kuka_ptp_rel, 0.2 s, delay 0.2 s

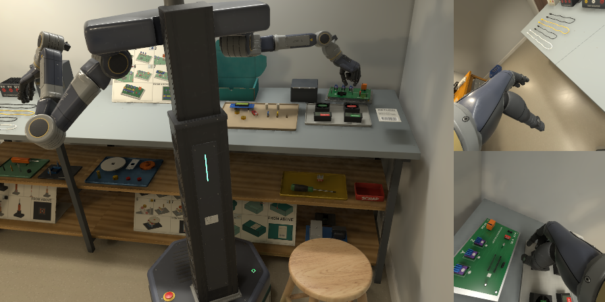R joints 34 72 84 70 -88 -52 39, 192 -761 899, 6 -14 -99, -68 -73 6, 11, tips 15 28 124, 15 65 125, 7 44 72, -10 40 63, -22 40 56. L joints -73 -59 125 131 47 -113 45, 273 469 1027, 0 1 -100, -58 -82 -1, 96, tips 15 12 123, 21 -106 124, 4 -106 125, -13 -107 122, -28 -104 102. Torso joints 563. Base. Camera -1222 242 1545, 83 -25 -50, -32 -95 -6

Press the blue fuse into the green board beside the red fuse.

R: PTP_REL {A1 -8.74, A2 -0.77, A3 3.91, A4 13.53, A5 6.63, A6 -0.33, A7 -8.60}
R: GRIP(10.9)
R: SET_index({index_x 0.1, index_y 1.2, index_z 0.1})
R: SET_ring({ring_x 0.0, ring_y 0.0, ring_z 1.6})
R: SET_little({little_x -0.3, little_y 0.0, little_z 1.5})
L: PTP_REL {A1 0.02, A2 0.04, A3 -0.05, A4 -0.05, A5 -0.05, A6 0.06, A7 -0.05}
